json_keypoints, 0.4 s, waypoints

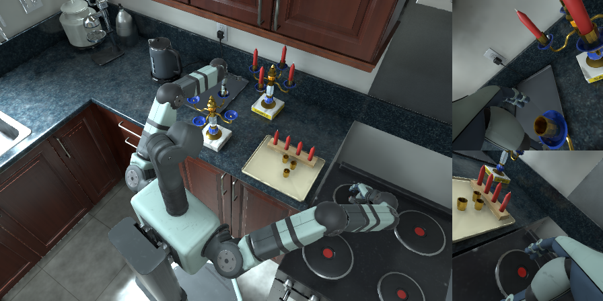R 580 -365 150, -12 23 -97, 90 44 0, 74, tips 12 -4 104, 20 83 105, 5 83 105, -8 34 55. L 633 349 268, -1 1 -100, -77 -63 0, 81, tips 13 9 104, 20 -85 105, 5 -88 105, -8 -34 55. Base. Camera -175 -429 1212, 45 43 -78, 68 -74 -1
{"right": {"points": [594.0, -392.8, 266.1, 537.8, -385.7, 150.3, 622.6, -344.7, 150.0], "thumb": [12.5, -3.9, 104.4], "index": [20.1, 83.0, 105.3], "middle": [5.2, 82.8, 105.4], "ring": [-8.2, 33.9, 55.3]}, "left": {"points": [633.7, 348.3, 387.5, 594.1, 317.2, 267.6, 671.9, 380.9, 267.4], "thumb": [12.8, 8.7, 103.8], "index": [20.1, -84.7, 104.9], "middle": [5.0, -87.9, 105.2], "ring": [-8.4, -33.9, 55.1]}, "base": [0.0, 0.0, 0.000]}

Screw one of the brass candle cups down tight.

{"right": {"points": [594.0, -392.9, 266.1, 537.7, -385.8, 150.4, 622.7, -344.7, 150.0], "thumb": [12.4, -4.6, 104.6], "index": [20.1, 82.4, 105.3], "middle": [5.2, 83.0, 105.4], "ring": [-8.2, 34.0, 54.9]}, "left": {"points": [633.8, 347.9, 378.2, 606.2, 326.3, 258.2, 659.7, 370.9, 258.1], "thumb": [13.0, -8.3, 104.4], "index": [20.1, -65.9, 105.3], "middle": [4.9, -70.1, 105.2], "ring": [-8.4, -33.8, 55.2]}, "base": [-0.1, 0.1, 0.000]}
